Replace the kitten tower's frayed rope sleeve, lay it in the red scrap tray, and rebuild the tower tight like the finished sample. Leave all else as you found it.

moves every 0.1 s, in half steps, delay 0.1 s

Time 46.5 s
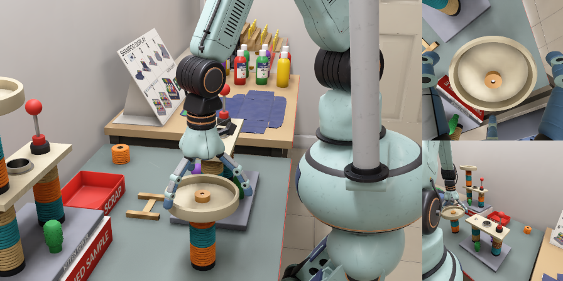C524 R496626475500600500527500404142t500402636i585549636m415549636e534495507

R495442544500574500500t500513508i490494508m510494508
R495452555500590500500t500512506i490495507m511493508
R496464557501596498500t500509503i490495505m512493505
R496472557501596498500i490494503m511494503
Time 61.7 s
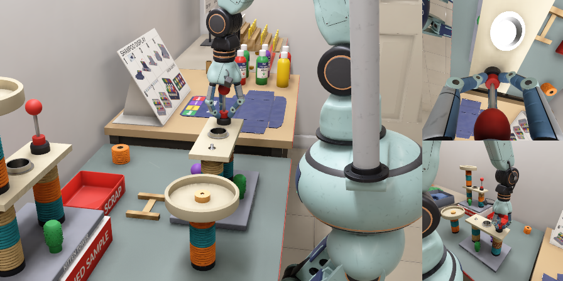C524 R509618566500600500405500531022t500481646i517510646m483510646e553486539

R502502501500390500500
R502500501501390498500
R502500501501390498500
R502502501499390497500
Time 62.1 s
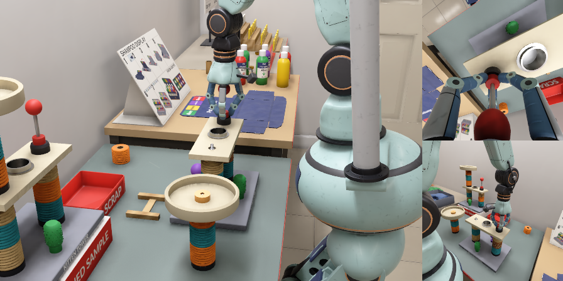C524 R509618566500600501413500451022t500482646i516511646m483510646e553486539

R501500503499390497500
R501500503500388500500
R500502500500388500500
R500500500501390498500
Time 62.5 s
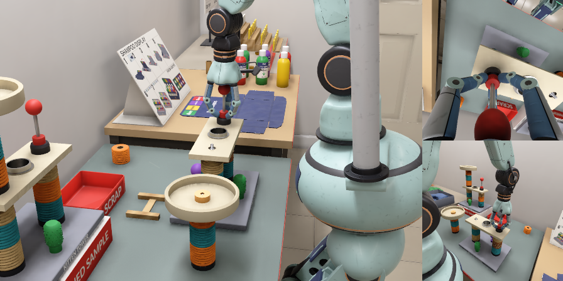C524 R509618566499600500475500403022t500482646i516511646m483510646e553486540

R499500502501388498500
R499500502500390500500t500502499i497497498m505498498
R500500500500396500500t500497499i502500499m500501499
R500500500502436501500t500493500i506502500m496503500
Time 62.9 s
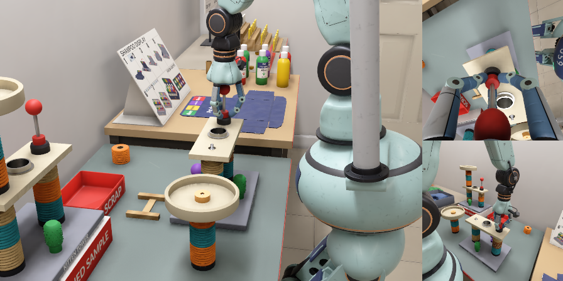C524 R509618567500600500554500416023t500481646i516510646m482510646e553486540

R500500500502476501500t500493501i507503501m495504501
Rt500495501m495503501
hold
R500500500500508500500i501500500
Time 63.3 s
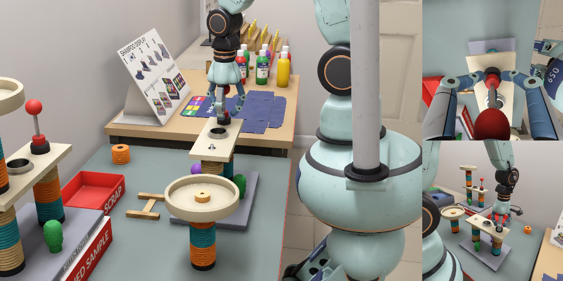C524 R509618567500600501570501428035t500474647i522513647m478513647e553486539

R500500500500546500500
R500500500500588500500
R500500500500606500500
R500500500500610500500
